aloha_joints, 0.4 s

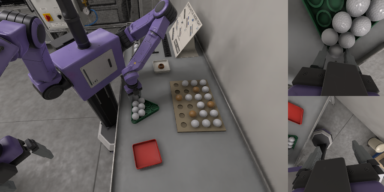R joints 166 -15 -45 96 52 -101 -14, 407 -421 1224, 0 0 -100, 0 -100 0, 94. L joints 130 24 52 140 -61 -60 98, 279 76 920, 0 0 -100, -29 -96 0, 52. Torso joints 754. Base. Camera 704 -244 1623, -44 41 -80, 74 67 -7
[2.274, 0.417, 0.900, 2.443, -1.062, -1.048, 1.713, 0.55, 2.890, -0.261, -0.778, 1.680, 0.910, -1.768, -0.237, 1.00, 0.754, 0.000, 0.000, 0.000]

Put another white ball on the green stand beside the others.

[2.345, 0.580, 0.962, 2.439, -0.871, -1.222, 1.435, 0.55, 2.891, -0.262, -0.777, 1.677, 0.911, -1.771, -0.233, 1.00, 0.753, 0.000, 0.000, 0.000]
